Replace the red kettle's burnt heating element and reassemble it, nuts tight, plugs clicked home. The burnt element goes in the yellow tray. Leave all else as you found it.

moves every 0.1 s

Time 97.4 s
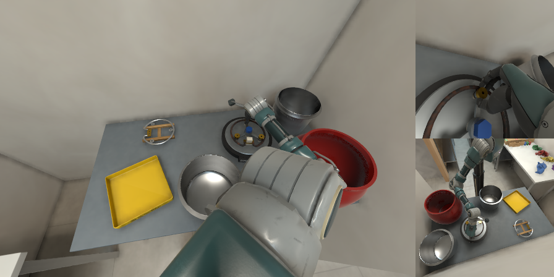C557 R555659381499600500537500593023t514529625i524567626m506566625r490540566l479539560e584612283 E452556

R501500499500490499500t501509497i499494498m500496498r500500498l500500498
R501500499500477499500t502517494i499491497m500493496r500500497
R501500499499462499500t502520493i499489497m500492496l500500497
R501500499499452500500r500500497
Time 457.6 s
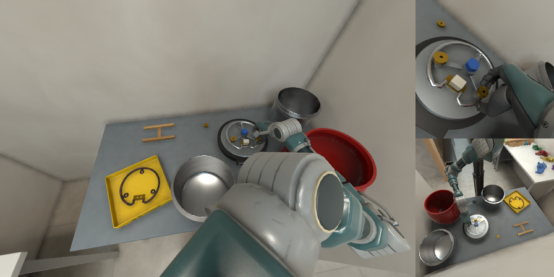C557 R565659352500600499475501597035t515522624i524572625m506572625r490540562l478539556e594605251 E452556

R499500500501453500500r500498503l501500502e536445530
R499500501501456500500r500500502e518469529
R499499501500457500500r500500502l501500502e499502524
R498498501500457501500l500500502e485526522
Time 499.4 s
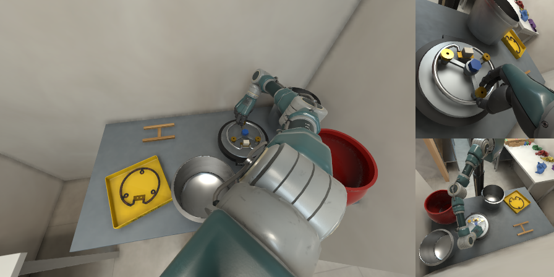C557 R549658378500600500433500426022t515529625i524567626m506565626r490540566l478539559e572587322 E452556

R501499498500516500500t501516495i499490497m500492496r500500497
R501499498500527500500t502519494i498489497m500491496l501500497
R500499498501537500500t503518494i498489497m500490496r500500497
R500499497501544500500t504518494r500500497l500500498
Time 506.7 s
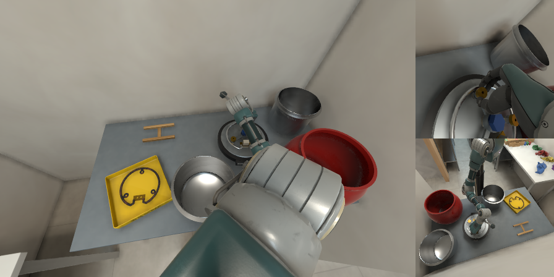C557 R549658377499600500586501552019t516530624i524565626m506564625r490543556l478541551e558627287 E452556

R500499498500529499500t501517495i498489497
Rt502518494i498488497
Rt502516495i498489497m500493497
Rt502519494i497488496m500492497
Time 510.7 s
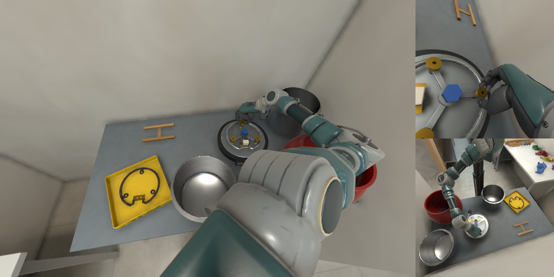C557 R549659377501600500414501550018t514531624i524565625m506563625r490540560l479541554e596591291 E452556

R498500498501546501500e495531469
R498500498500547500500t505519494m500490496l500501498e485539472
R498500498500548500500r500501499
R498500498500550500500
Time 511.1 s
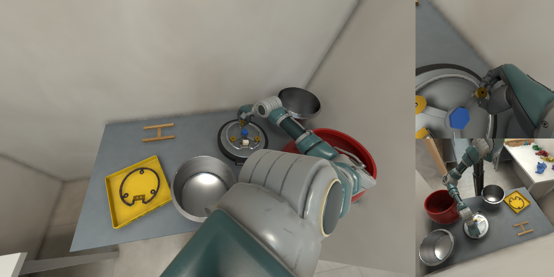C557 R549659377500600499469500595018t514531624i524565625m506563625r490541557l478541551e591604280 E452556

R498500498500555500500
R497500499500560499500i498490497r499501499
R497500499501563499500
R497500500501564499500
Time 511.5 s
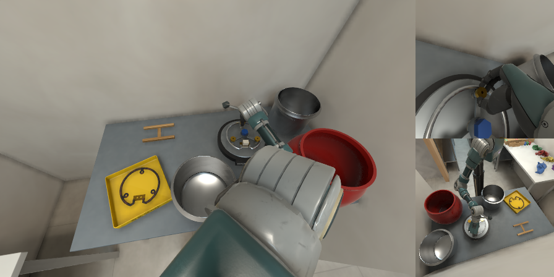C557 R549659377500600499537501593018t515531624i524565625m506563625r490542556l478542551e573622280 E452556

R498500500500564500500
R498499500500559500500
R498499500500539499500
hold
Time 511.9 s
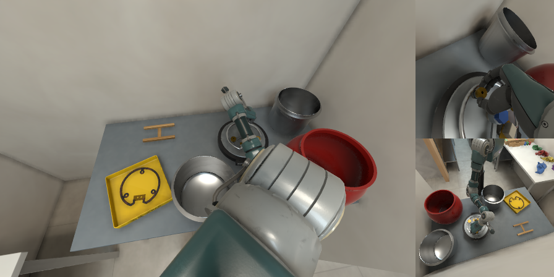C557 R549659377500600500595500531018t514530624i524565625m506563625r490542556l478542551e551628291 E452556

R499499499
hold
Rt503515495i499492498m500493497
Rt501505499i499497500m500498500
R500499500500497500500t500499500i500501500m500501500
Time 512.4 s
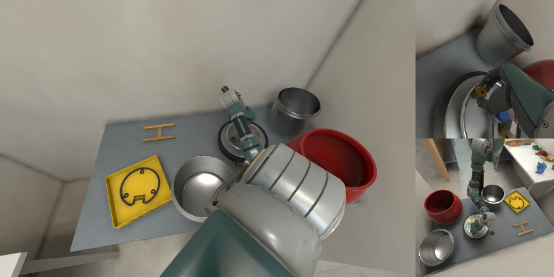C557 R549659377500600500596500529019t515530624i524565625m506563625r490542556l478542551e550628292 E452556

R500499500500490500500t500499500i500501500m500501500e513498496
R500500500500480500500t500498500i500502500m500502500
R500500499500463500500t500498500i500502500m500502500
R501500499500447500500t500495500i500505500m500506500r500499501l500499501
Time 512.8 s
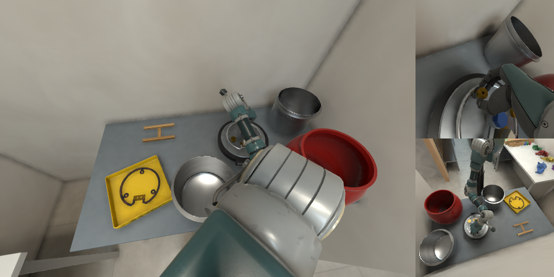C557 R549659377500600499584500555025t515528624i524568625m506566625r490542556l478542551e558627287 E452556

R501499498500439501500t500495500m500506499r501497503l501498503e561477471
R501499498500438501500i500502500m500505500r500499506l501498505
R501499499501439501500m500501500r500499505
R501499500501440501500
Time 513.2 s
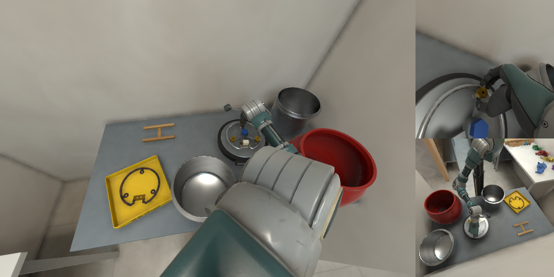C557 R549659377501600499513501599034t514523624i524571625m506572625r490540562l479539556e581616278 E452556

R500498500501446501500r500500502l500500502
R500498500501453501500r500500502
R500499500500457501500r500500502l500500502
R501499501500457501500r500500502
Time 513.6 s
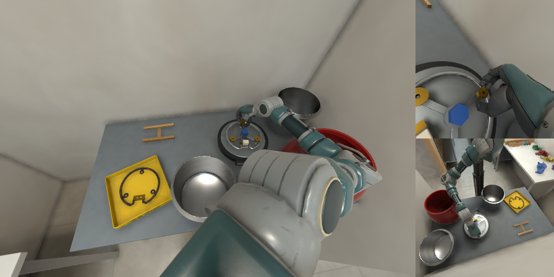C557 R549659377501600500446501584034t514523624i524571625m506571625r490540564l478539558e595597284 E452556

R500499501500457501500r500500502l500500502
R500499500500455500500
R499499500500450500500l501500501
R498498500500444500500
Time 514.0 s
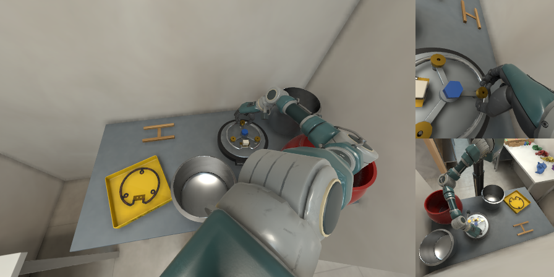C557 R549659377501600499406501535034t514523624i524571625m506571625r490540566l478539559e592593296 E452556

R498498500500443501500
R499498500501444500500i500499500
R500498499500447500500t501504500i500495500m500496500
R501497499500448500500
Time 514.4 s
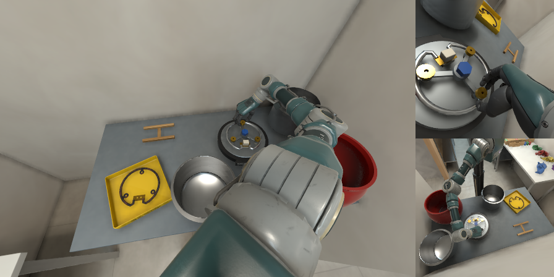C557 R549659377500600500409500458032t515523624i524569625m506570625r490540566l479539560e580589314 E452556

R501498498500456500500i500495500m500495500
R500499498500474499500t500503500i500499500m500495500
R500499497500494499500t500503500m500498500
R501499497500510499500t500503500m500501500
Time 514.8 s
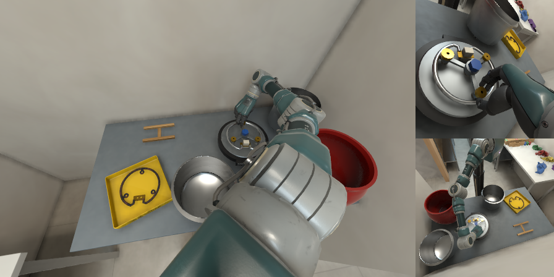C557 R549659378500600500433500426024t515528624i524568626m506566625r490540566l479539560e572589321 E452556

R501500497500522500500t500503501
R500500498500535500500t500504499i499496499m500496499
R500500497501545500500t501511497i499492498m500492498r500500497l500500498
R499500497501552500500t501513495i498490497m500491497
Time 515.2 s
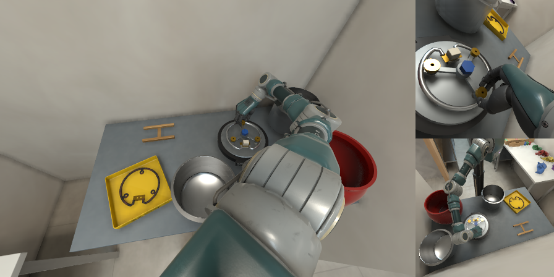C557 R549659378500600500411500454021t515530624i524567626m506565625r490540566l479539560e581589313 E452556

R500500497500556501500t503515495i498490497r500500497l501500497
R500499498500557501500t504517494m500493497r500500497
R500499498501554500500t504519494i499491498r500500497l501501498
R500499498501551500500t504518494r500500497l500500498
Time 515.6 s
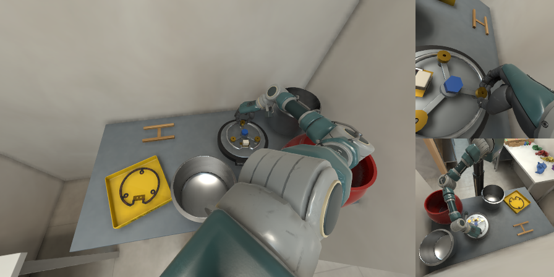C557 R549659377501600499408501538018t514531623i524565625m506563625r490540562l479539556e593592295 E452556

R499500498501548500500i499490497r500500497l500500498e511508469
R498500498501546500500t504517494m499492497l500500498e498526469
R498500498500545500500r500501497l500501498e488536472
R498500498500547500500
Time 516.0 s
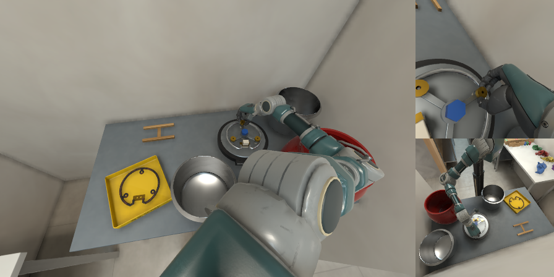C557 R549659377500600500443500582018t514531623i524566625m506564625r490540559l479540553e594599282 E452556

R498500499500548500500e471542484
R498500499500553499500t505517494i498489497r500501499l500501499
R498500499500558499500
R497499500500562499500
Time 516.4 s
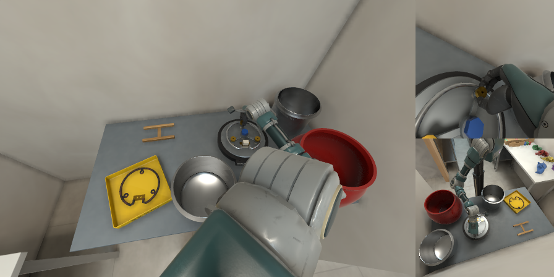C557 R549659377499600500520500598018t515531623i525566625m505563624r490541557l478541552e580617278 E452556

R497499500500563499500m500494498r499501499l500501499
R498499500500563499500
R498499500500563499500e438513538
R498498500499546499500
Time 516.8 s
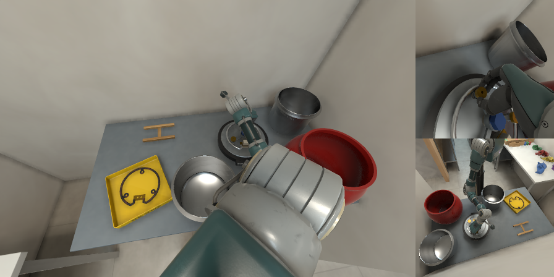C557 R549659377499600501588501547018t515530624i524565625m505562624r490542556l478542551e556628288 E452556

R498498500499522499500
hold
hold
Rt503512496i499494498m500497498r500501500
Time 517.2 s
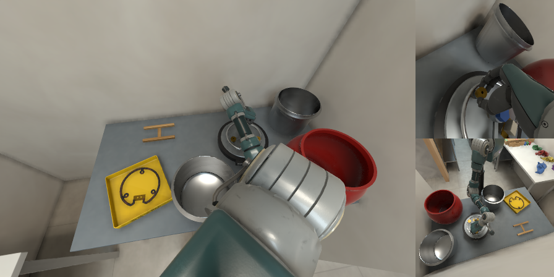C557 R549659377499600500596500529018t515530623i524565625m505562624r490542556l478542551e550628292 E452556

R499499500500497499500t500503500i500498500m500499500r500501500
R499499500500489500500t500499500i500501500m500501500r500499500
R499499499500479500500t500499500i500501500m500501500r500499500
R500499499500463500500t500498500i500502500m500502500
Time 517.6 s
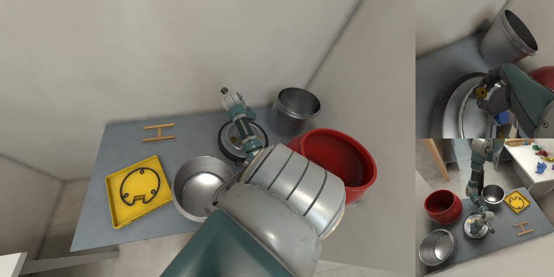C557 R549659377500600500591500542022t514528624i525567625m505563625r490542556l478542551e554628289 E452556

R500500499500448500500t500498500i500502500m500503500e552487473
R500500499500439500500t500495500i500505500m500507500r500499502l500499501
R501499499500437500500t500495500i499503500m501507500r500499504l501498505
R500499499500438501500i499502500m501504500l500499503
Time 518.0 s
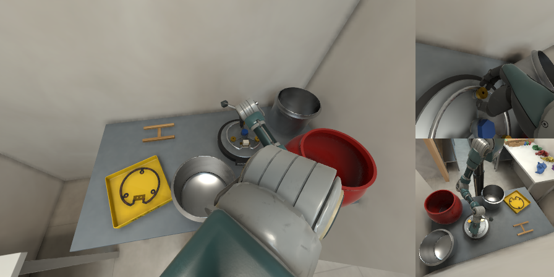C557 R549659377501600499534500594032t514524624i524571625m505570625r490541558l478541553e575620279 E452556

R500499499500440501500r500500506l501498505e555451500
R500499499501446501500l501499504
R501498500501453501500r500500504
R500499500500456501500l500500502
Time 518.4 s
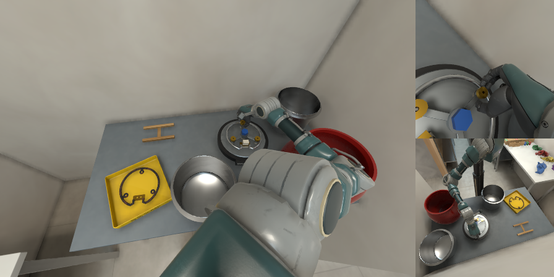C557 R549659377501600500466500594034t514522624i524571625m506571625r490540564l479539558e594601281 E452556

R500499501500457501500r500500502e506476524
R500499501500457501500
R499499500500456500500
R499499500500450500500
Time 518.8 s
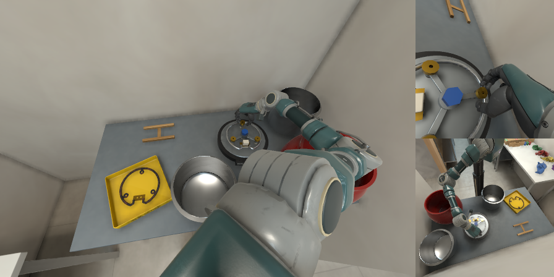C557 R549659377501600500414501551034t514522624i524571625m506571625r490540566l478539559e594594291 E452556

R499499500500444500500
R498498500500442501500
R499498500500444500500i500499500
R500498499500447500500t501506500i500495500m500496500
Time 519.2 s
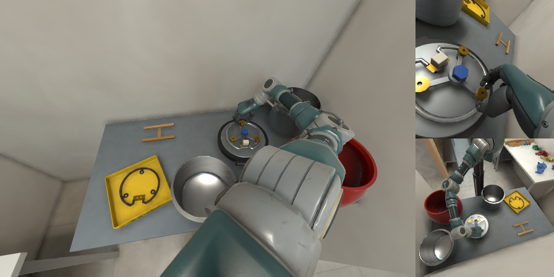C557 R548659377500600500403500475034t514522624i524571625m506571625r490540566l478539559e583590310 E452556

R501498498500449500500t501509500
R501498498500456500500t501504501i500495500m500496501
R500498498500474499500t500503501i500499500m500496501
R500499498500494499500t500498500m500495500
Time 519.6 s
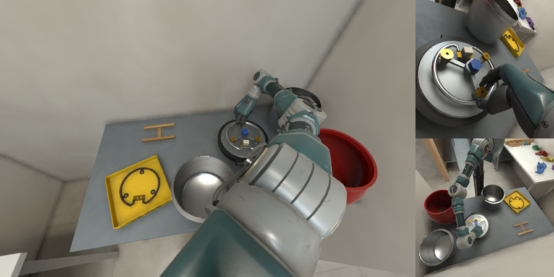C557 R549659378499600500433500426024t515528625i524567626m506567626r490540566l478539559e572589321 E452556

R501499497500510499500t500504499i499496499m500498499
R501499497500522500500t501509497i499493498m500497498r500500498l501500498
R500500498501535500500t501513496i499492498m500495497r500500497
R499500498501545500500t502514496i499492498m500493497r500500497l501500497
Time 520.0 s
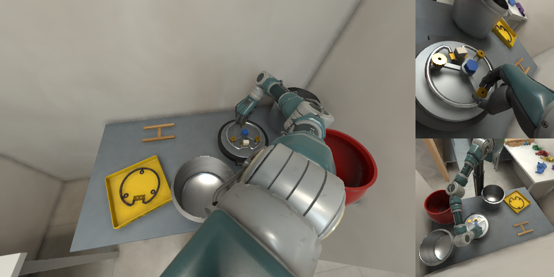C557 R549659377500600500415500447021t515530624i524566625m506566625r490540564l479539558e578589317 E452556

R499500497500552500500i499492498r500500497
R500500498500556501500t502515495i499491497m500492497r500500497l501500498
R500500498501557501500t502518494i498491497m499491497r500500497l500500498e530507453
R500500498501554500500t502519494r500500497l500500498
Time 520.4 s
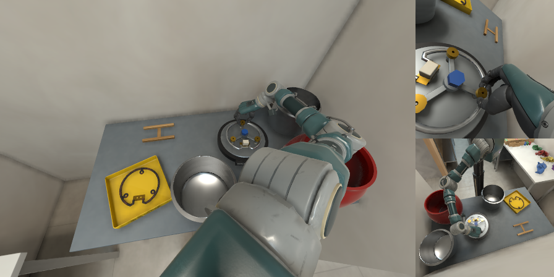C557 R549659377500600500402500520020t515530624i524565625m506565625r490540561l479539555e591591299 E452556

R499500498500551500500i498491498l500500498
R499500499500548500500t503516495i499491498m500492497r500501497l500501498e508512469
R499500499500546501500t503514496i499492498m500493498l500501498e495530468
R499500499500546501500t503517495i499490497m500492497e486539471
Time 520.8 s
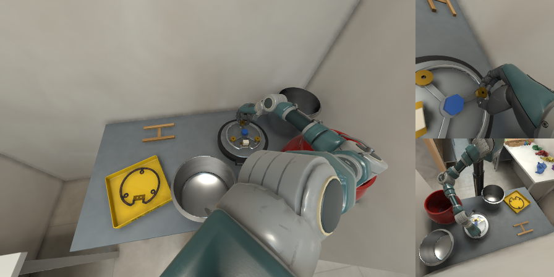C557 R549659377500600500437500578020t515530624i524565625m506565625r490541557l479540552e595596285 E452556

R499500499500547500500t503519494i498490497m500491497r500501499l500501499
R499501499500548499500m500491496e472541485
R499501499500552499500t503519494i498489497m500490496r499501499l500501499
R499500499500558499500
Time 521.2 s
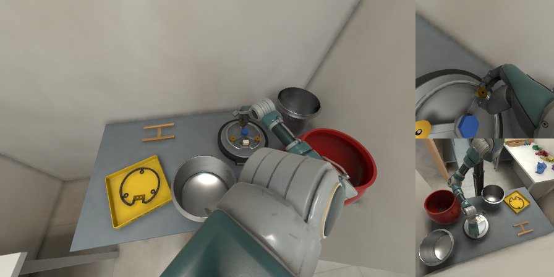C557 R549659377499600500490500599019t515531624i524565625m506565625r490542556l478541551e584613277 E452556

R499500500500562499500
R499500500499563499500
R499500499499563499500
R499500499499563499500e440512537
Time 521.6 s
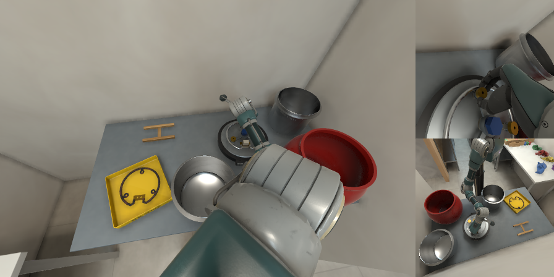C557 R549659377499600501576500565019t515530624i524564625m506564625r490542556l478542551e560627284 E452556

R499499499499546499500
R500499499499522499500
R500499498
Rt504519494m500491497r500501500
